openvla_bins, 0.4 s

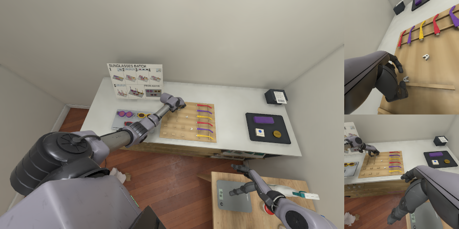R 268 282 511, -57 38 73, 44 -61 66, 96, tips 15 -12 123, 26 105 124, 5 106 125, -16 106 122, -40 102 103. L 59 -50 989, -2 43 90, -89 39 -21, 12, tips 15 -28 108, 23 -65 110, 5 -43 74, -11 -40 66, -27 -38 59. Base. Head 46 65. Camera 1727, 0 -42 -91

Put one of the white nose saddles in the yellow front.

128 128 128 128 128 128 255 128 128 128 128 128 128 128 128 128 128 128 128 128 128 128 127 134 143 128 128 128 31 128 128 128 128 128 128 128 128 128 128 128 128 128 128 128 128 128 128 128 128
